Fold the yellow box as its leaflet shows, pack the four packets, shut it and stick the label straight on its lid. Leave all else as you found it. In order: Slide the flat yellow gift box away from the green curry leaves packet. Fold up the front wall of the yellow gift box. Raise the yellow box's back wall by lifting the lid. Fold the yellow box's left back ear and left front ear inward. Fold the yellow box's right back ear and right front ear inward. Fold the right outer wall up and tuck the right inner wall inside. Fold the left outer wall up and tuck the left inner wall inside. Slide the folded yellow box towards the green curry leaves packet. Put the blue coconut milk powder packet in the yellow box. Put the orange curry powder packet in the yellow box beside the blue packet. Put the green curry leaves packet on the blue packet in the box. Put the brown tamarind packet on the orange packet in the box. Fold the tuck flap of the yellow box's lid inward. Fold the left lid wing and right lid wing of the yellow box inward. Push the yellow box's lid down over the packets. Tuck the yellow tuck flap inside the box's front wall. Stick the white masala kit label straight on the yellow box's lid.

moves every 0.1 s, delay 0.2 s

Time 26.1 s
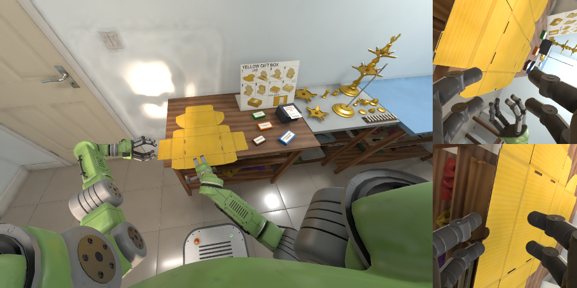C555 R478673332475565572476424560048t518468647i518532647m482532646r482468646e557625243 L417656353584543533527414543048t518532647i518468647m482468647r482532647e414608277 E492555

R500522499508500504500
hold
hold
hold
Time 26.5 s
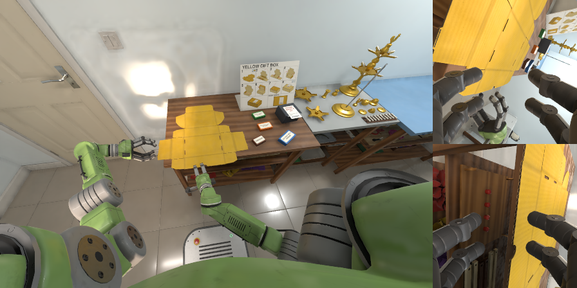C555 R477682331472555579482416552048t518468647i518532647m482532646r482468646e559630242 L417656353584543533527414543048t518532647i518468647m482468647r482532647e413608277 E492555

hold
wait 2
R501500499501500500500 L501499499
hold
hold
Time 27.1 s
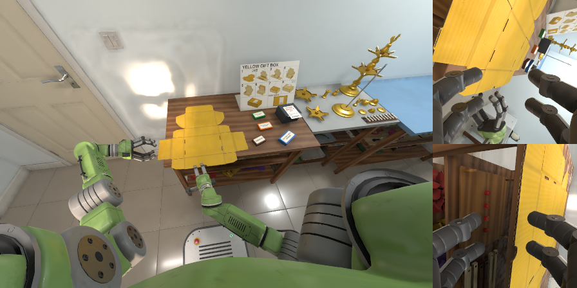C555 R478682331472555579482416552048t518468647i518532647m482532646r482468646e559630242 L417656353584543533527414543048t518532647i518468647m482468647r482532647e413608277 E492555

R501499500
hold
R500499503t500505500i500495500m500495500r500505500
R499499509
R498499513t500505500i500495500m500495500r500505500
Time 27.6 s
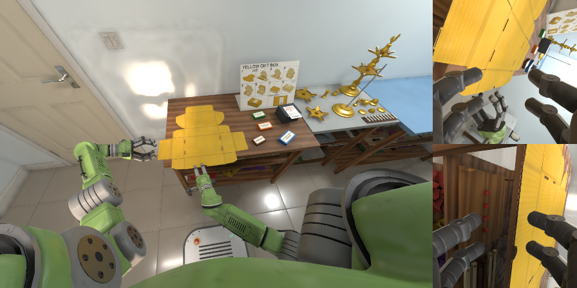C555 R478682332472554579482416551046t518469647i518531647m482531647r482469647e559630242 L417656353584543533527414543048t518532647i518468647m482468647r482532647e413608277 E492555

R498499515t500505500i500495500m500495500r500505500 L501499499
R498499515t500505500i500495500m500495500r500505500
R499499515t500505500i500495500m500495500r500505500
R499499511499499500500t500505500i500495500m500495500r500505500
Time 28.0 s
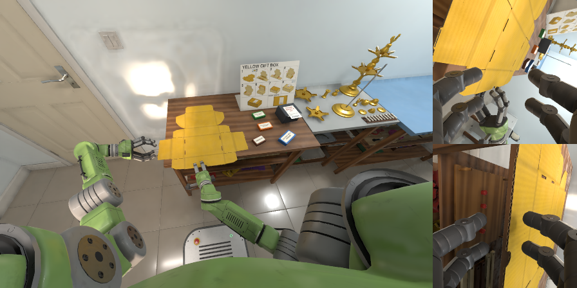C555 R477681338472554579482416551034t518476647i518526647m482525646r482475646e555631244 L417656353584543533527414543048t518532647i518468647m482468647r482532647e413608277 E492555

Rt500505500i500495500m500495500r500505500
R501499500500500500500t500505500i500495500m500495500r500505500
Rt500505500i500494500m500495500r500505500
Rt500505500i500494500m500495500r500505500
